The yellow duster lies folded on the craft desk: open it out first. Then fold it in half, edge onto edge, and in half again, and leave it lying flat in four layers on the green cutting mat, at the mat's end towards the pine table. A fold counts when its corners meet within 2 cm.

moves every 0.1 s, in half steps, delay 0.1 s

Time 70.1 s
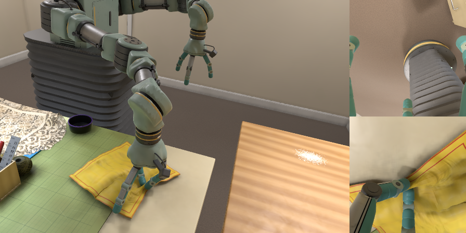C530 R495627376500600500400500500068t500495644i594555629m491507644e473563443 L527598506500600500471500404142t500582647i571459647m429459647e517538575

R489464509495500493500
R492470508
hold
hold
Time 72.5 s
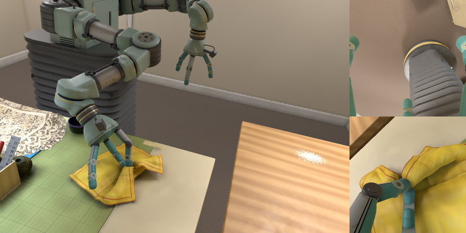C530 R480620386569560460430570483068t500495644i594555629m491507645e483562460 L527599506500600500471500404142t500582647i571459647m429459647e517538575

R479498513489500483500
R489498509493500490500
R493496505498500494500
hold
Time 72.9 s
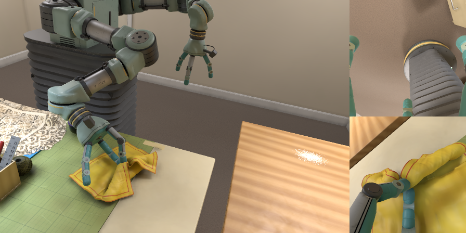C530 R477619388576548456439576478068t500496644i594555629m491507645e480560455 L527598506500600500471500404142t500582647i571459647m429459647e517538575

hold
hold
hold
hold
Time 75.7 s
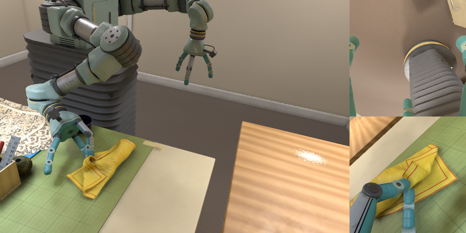C530 R454620392572540443441579482068t500496644i594555629m491507645e467555435 L527598506500600500471500404142t500582647i571459647m429459647e517538575

hold
R510498513503500503500
R523498523505498507500
R537500532509494511500
R546500531511494515500
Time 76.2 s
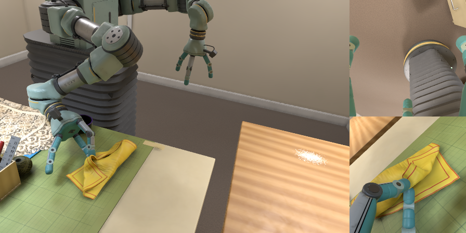C530 R456620393571542444441579483068t500496644i594555629m491507645e469555438 L527598506500600500471500404142t500582647i571459647m429459647e517538575

R542502523513494516500
R534500514511496515500
R520498507
hold
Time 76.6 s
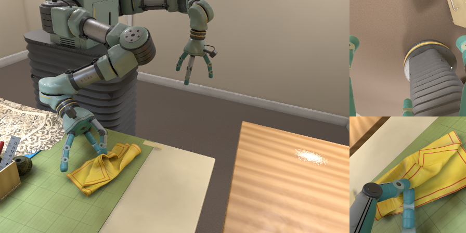C530 R463621397569551449435574486068t500496644i594555629m491507645e478558450 L527599506500600500471500404142t500582647i571459647m429459647e517538575

hold
R499498503
hold
hold
hold
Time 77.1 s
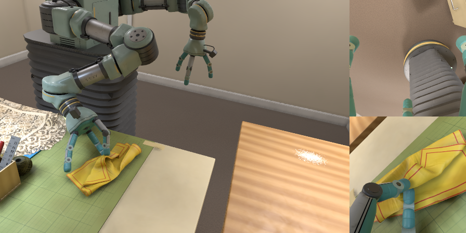C530 R464621397568553450433573487068t500496644i594555629m491507645e480558453 L527598506500600500471500404142t500582647i571459647m429459647e517538575

R495496493
R492496486500498500500
R489496479
R489496479
R492496486
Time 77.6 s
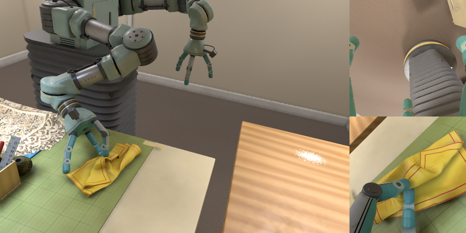C530 R463621395569553451433573486068t500496644i594555629m491507645e479559452 L527599506500600500471500404142t500582647i571459647m429459647e517538575

hold
hold
hold
Rt500490502m499498502
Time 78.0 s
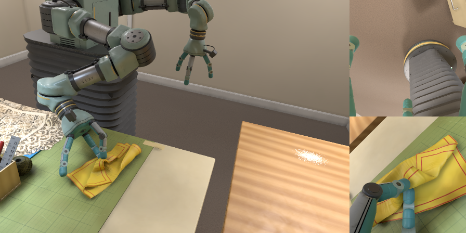C530 R462621393569553451433573486068t500496644i594555629m491507645e478559450 L527599506500600500471500404142t500582647i571459647m429459647e517538575

Rt500484501
Rt500482502
Rt500480502
Rt500477502
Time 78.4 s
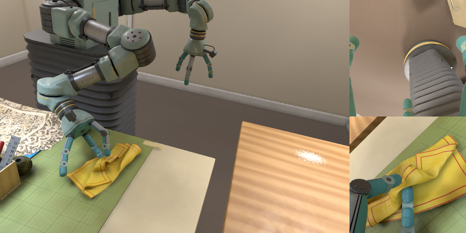C530 R462621393569553451433573486079t500479646i594555629m490506647e478559450 L527599506500600500471500404142t500582647i571459647m429459647e517538575

Rt500477500
Rt500482499
hold
hold
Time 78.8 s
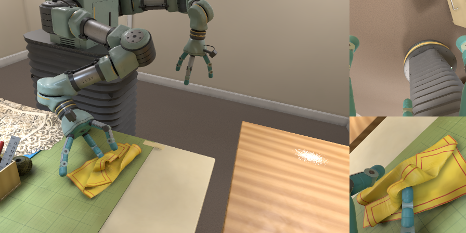C530 R462621393569553451433573486097t500451647i594555629m490506647e478559450 L527599506500600500471500404142t500582647i571459647m429459647e517538575

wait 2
R489492509503498501500
R480488519504496505500e499496498
R465478530507496510500e496488495
R457472538510494513500e498486496
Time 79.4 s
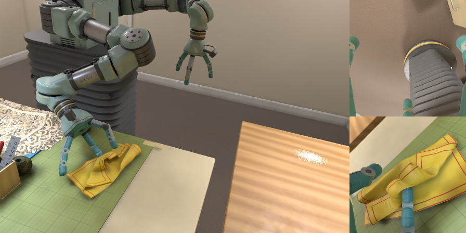C530 R461620394569554452433573486098t500450646i594555629m490506647e477558449 L527599506500600500471500404142t500582647i571459647m429459647e517538575

R458462535512496519500
R467456529516496523500
R480444519519498529500
R488436512520498531500
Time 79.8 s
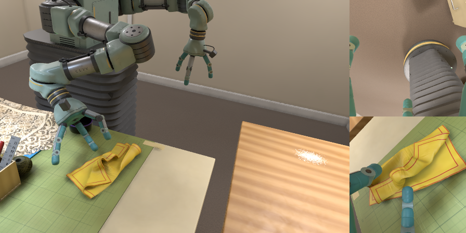C530 R455616400564563457427567489098t500450646i594555629m490506647e478555449 L527599506500600500471500404142t500582647i571459647m429459647e517538575

R491436508520500531500
R492440506518500527500
R493452505514500522500
R497464503511500515500
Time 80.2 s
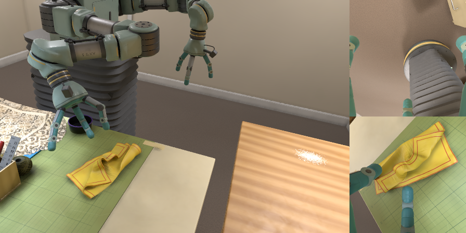C530 R453607401553578465416555496098t500450646i594555629m490506647e481553456 L527599506500600500471500404142t500582647i571459647m429459647e517538575

hold
R499488503
hold
hold
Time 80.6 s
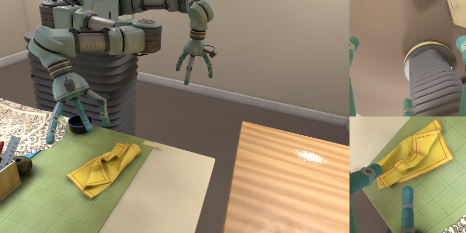C530 R453603402547583469413549498098t500450646i594555629m490506647e482552458 L527599506500600500471500404142t500582647i571459647m429459647e517538575

hold
Rt500511500m491506499
Rt500519502m491505499
Rt500516503m482511505
Rt500516502m479512505
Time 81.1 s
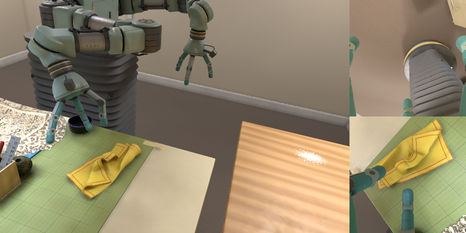C530 R453603402547583469413549498096t500460647i594555629m485509646e482552458 L527599506500600500471500404142t500582647i571459647m429459647e517538575

Rt500519499m478512504
Rt500519497m478513501
Rm478513499
Rm478513497
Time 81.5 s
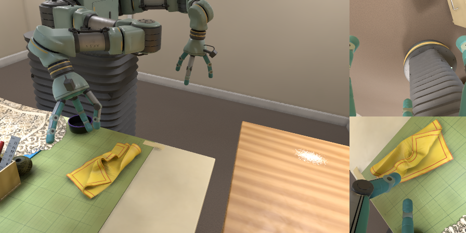C530 R453603402547582469413549498099t500483648i594555629m460523652e482552458 L527599506500600500471500404142t500582647i571459647m429459647e517538575

Rt500502500m478513495
Rm478512492
Rm479512490
Rm479512488
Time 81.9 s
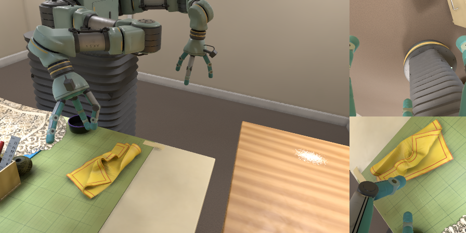C530 R453603402547582469413549498117t500488647i594555629m433539647e482552458 L527599506500600500471500404142t500582647i571459647m429459647e517538575

Rm482511488
Rm486508490
R500498500502500504500m491505493
R505500496502498510500
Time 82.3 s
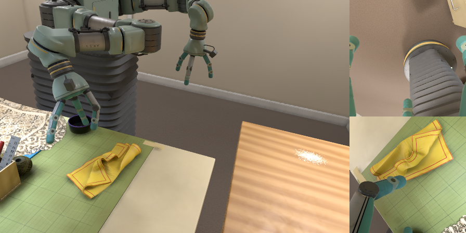C530 R453603402547583469413549498135t500488647i594555629m408553632e482552458 L527599506500600500471500404142t500582647i571459647m429459647e517538575

R513502490505496517500t500501499
R522506484509494527500t500502498e509550527
R528508479512492534500t500502498
R533510475515490539500t500502498
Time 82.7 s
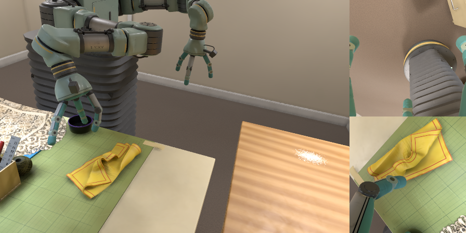C530 R454604400541587472410543498137t500489646i594555629m405555630e483555460 L527598506500600500471500404142t500582647i571459647m429459647e517538575

R537512474516490543500
R536512472517490545500
R537512474515488546500
R537512474515488546500
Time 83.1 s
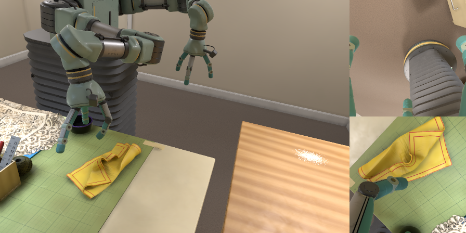C530 R459606396521596483402521496136t500491644i594555629m405555630e484563463 L527599506500600500471500404142t500582647i571459647m429459647e517538575

R537512474514488544500
R536514472516490543500
R531516476514492538500
R525520481511492530500
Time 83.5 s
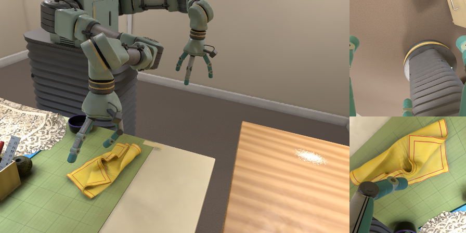C530 R465609392497600492401496490136t500492644i594555629m405555630e483567462 L527599506500600500471500404142t500582647i571459647m429459647e517538575

R517528489507494521500
R507538495e490534491
R500550500e490544496
R494556500
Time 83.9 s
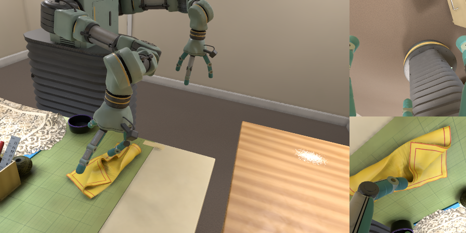C530 R468614389483598497403482486136t500492644i594555629m405555630e481569459 L527599506500600500471500404142t500582647i571459647m429459647e517538576

R483548501
R467532499
R454508493
R451484482
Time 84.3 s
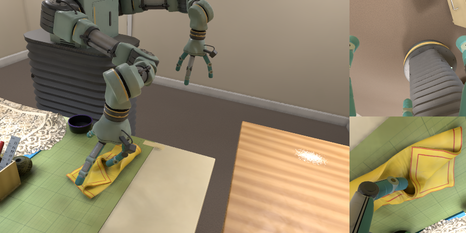C530 R466622389482598497403482485136t500491644i594555629m405555630e480576459 L527599506500600500471500404142t500582647i571459647m429459647e517538576

R446470475
R441462473
R431470481
R423482492
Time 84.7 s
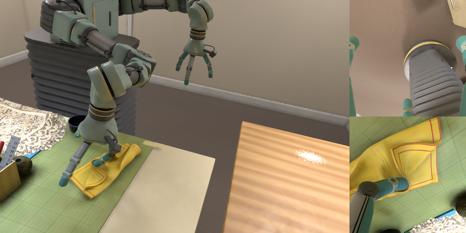C530 R458620385483598497403482486136t500491644i594555629m405555630e478575455 L527598506500600500471500404142t500582647i571459647m429459647e517538576

R423484502
R428468509
R441450510e492488482
R458442509
